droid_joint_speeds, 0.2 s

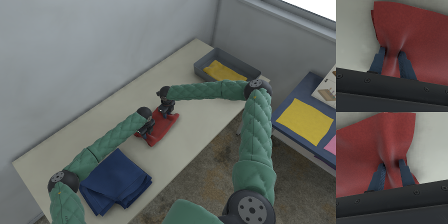R joints 87 56 -114 90 88 -63 19, 798 -455 23, 0 0 -100, 27 -96 0, 30. L joints 70 -1 -91 73 70 -83 91, 746 -272 22, 0 0 -100, 27 -96 0, 30. Torso joints 727. Base. Camera 95 22 1219, 48 -33 -81, -57 -82 -1

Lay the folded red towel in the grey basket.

[0.02, -0.02, -0.05, 0.01, 0.01, 0.04, 0.02, 0.79, -0.01, -0.02, -0.01, -0.04, -0.01, 0.01, -0.01, 0.79, 0.014, 0.000, 0.000, 0.00]
